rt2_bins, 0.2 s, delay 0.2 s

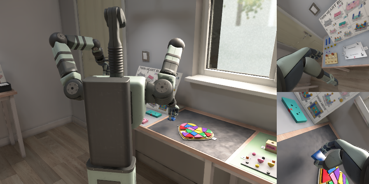R 400 -260 60, -6 3 -100, 89 -45 -7, 26, tips 13 19 104, 20 57 105, 6 57 105, -8 35 49. L 525 203 307, 0 0 -100, -100 0 0, 81, tips 13 10 103, 18 -89 104, 3 -89 105, -11 -90 102. Base. Camera -914 -262 661, 94 16 -31, 16 -99 -2

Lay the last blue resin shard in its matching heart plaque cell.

0 123 122 128 129 131 179 220 128 128 128 128 128 128 128 128 128 128 128 128 128 128 128 128 128 128 0 128 128 128 128 128 128 128 128 128 128 128 128 128 128 128
